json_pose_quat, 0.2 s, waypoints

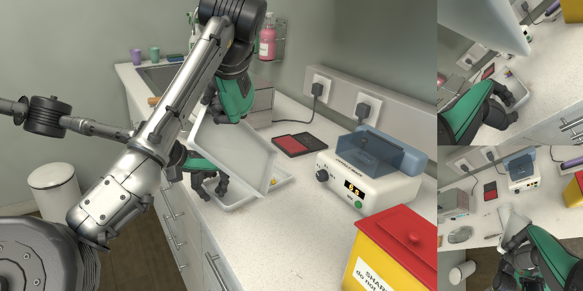R 569 -43 278, -29 79 -54, 70 -21 -68, 0, tips 16 40 124, 24 52 126, 6 53 124, -10 43 56, -22 42 51. L 593 5 24, 18 2 -98, -98 -2 -18, 18, tips 15 -30 124, 22 -63 125, 5 -62 125, -10 -42 58, -22 -41 53. Camera 370 -528 491, 35 79 -50, 91 -41 -1
{"right": {"position": [0.569, -0.043, 0.278], "rotation": [0.477, -0.774, -0.411, -0.067], "gripper": 0.000, "thumb": [0.016, 0.040, 0.124], "index": [0.024, 0.052, 0.126], "middle": [0.006, 0.053, 0.124], "ring": [-0.010, 0.043, 0.056], "little": [-0.022, 0.042, 0.051]}, "left": {"position": [0.593, 0.005, 0.024], "rotation": [0.071, -0.712, 0.696, -0.057], "gripper": 0.018, "thumb": [0.015, -0.030, 0.124], "index": [0.022, -0.063, 0.125], "middle": [0.005, -0.062, 0.125], "ring": [-0.010, -0.042, 0.058], "little": [-0.022, -0.041, 0.053]}}

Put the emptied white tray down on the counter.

{"right": {"position": [0.558, -0.047, 0.266], "rotation": [0.419, -0.781, -0.458, -0.065], "thumb": [0.023, 0.068, 0.111], "index": [0.018, 0.033, 0.117], "middle": [0.006, 0.044, 0.121], "ring": [-0.011, 0.042, 0.056], "little": [-0.021, 0.042, 0.051]}, "left": {"position": [0.593, 0.005, 0.027], "gripper": 0.044, "thumb": [0.015, -0.016, 0.124], "index": [0.023, -0.076, 0.125], "middle": [0.006, -0.076, 0.125], "ring": [-0.010, -0.041, 0.063], "little": [-0.021, -0.040, 0.057]}}
